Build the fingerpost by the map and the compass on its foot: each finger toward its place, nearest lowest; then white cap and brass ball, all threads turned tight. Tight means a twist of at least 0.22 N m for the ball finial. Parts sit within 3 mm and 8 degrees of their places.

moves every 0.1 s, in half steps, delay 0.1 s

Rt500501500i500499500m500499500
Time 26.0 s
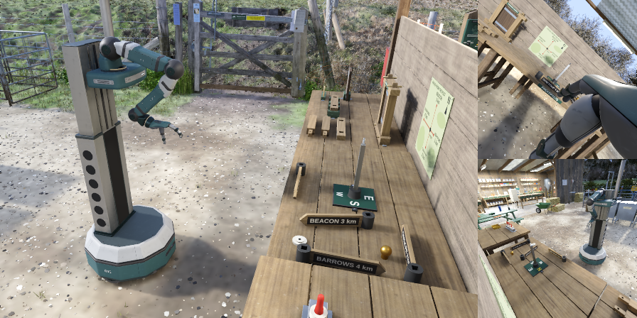C526 R408689702547588492585452477096t515488623i521606624m504606625e418592695

R505496487496502501500t500512501i500488501m500488500
R513488463488506502500t500511501i500487501
R521480433479512506500t500514501i500487501m500488500
R522474406473516509500t500512500i500489500m500488500
R516470389470520512500t500505500i500498500m500499500
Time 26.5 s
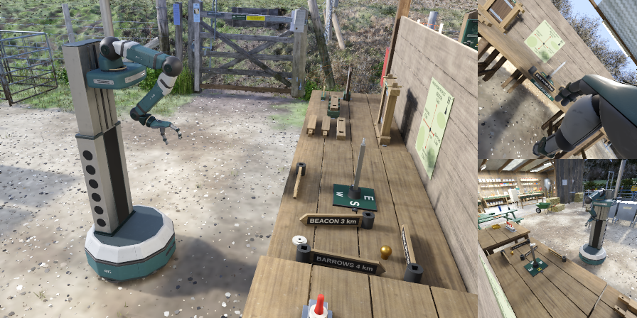C526 R411686692544588480585452477075t515502624i521591626m504593625e418587689

R509468380470520514500t500514500i500492500m500495500
R500468376471520516500t500503500i500499500m500499500
R489468376471520518500t500513500i500492500m500494500
R479468376473518520500t500497500i500500499
R472468379475518519500
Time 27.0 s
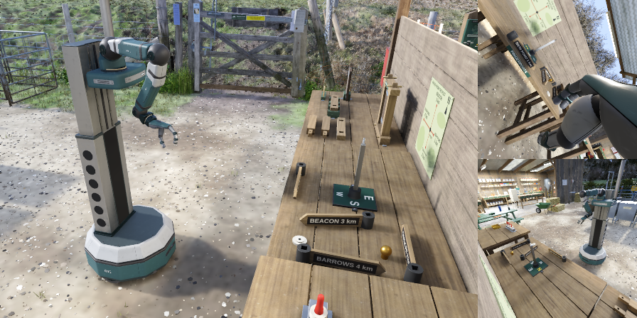C526 R410678660525584451587458474055t515515625i521582626m504586625e408569665

R462468381477518519500i500503500
R452468383478518521500
R445468387480518522500
R439470390482518522500
R432470395484518524500
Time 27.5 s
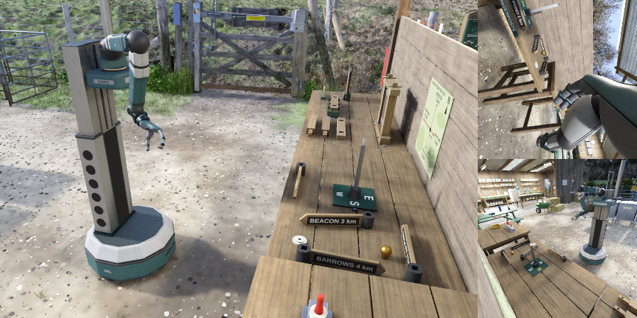C526 R398669629501575434589469467060t515509625i521585625m504584625e390554648

R425470399485516526500
R417468402487516525500
R412468407487516525500
R407470413489516525500
R402470418491516524500
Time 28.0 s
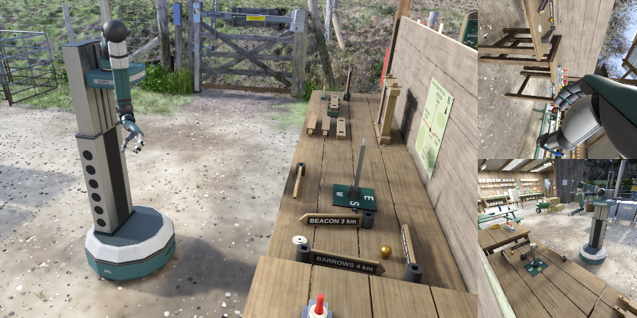C526 R377661604475563427589485457060t515509625i521585626m504584625e370542640

R404472427492516522500
R408474439494514522500
R421478453496510519500
R438484466497508515500
R461490479498506509500
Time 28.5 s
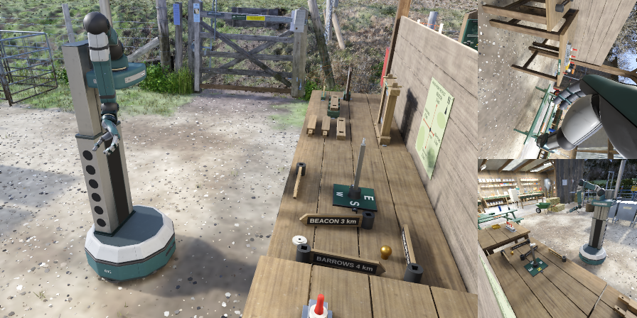C526 R354654588456553428585498447060t515509625i521585626m504584625e353535638

R482496491
hold
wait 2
R500502500
R500510500e500510500
R500522500e500522502
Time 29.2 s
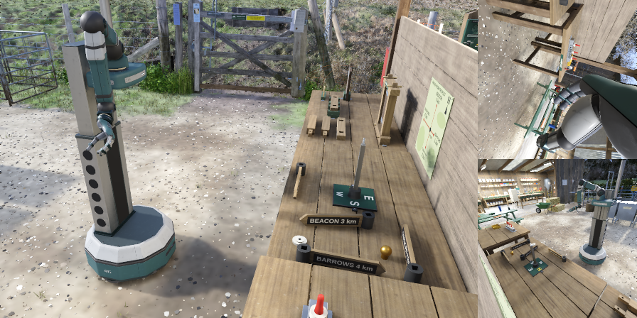C526 R350653586453551428584500446060t515509625i521585626m504584625e349534638

R500536500e500534502
R500544500e500544500
R500552500e501552496
R500554500e501554494
R500546500e502546498
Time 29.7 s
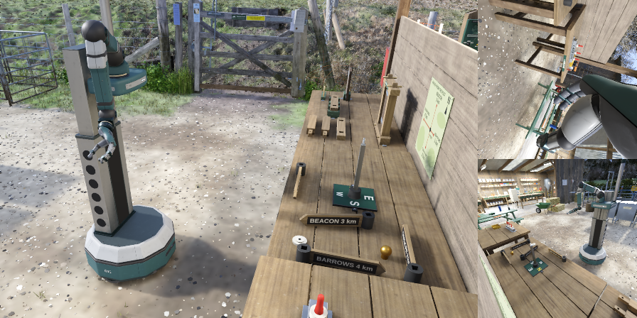C526 R350663586453551428584500446060t515509625i521585626m504584625e349544637

R500540502e500540502
R500544502e500544500
R502544500e500542500
R502542500e500542500
R500540500e500540502
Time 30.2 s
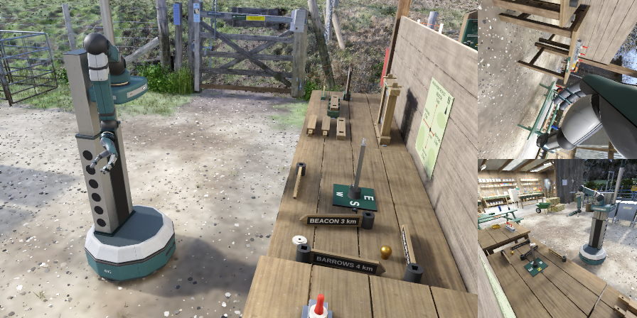C526 R350675586453551428584500446060t515509625i521585626m504584625e349556637

R500544500e500544500
R500546500e500544500
R500544500e500542500
R500540500e500540502
R500542500e500542500
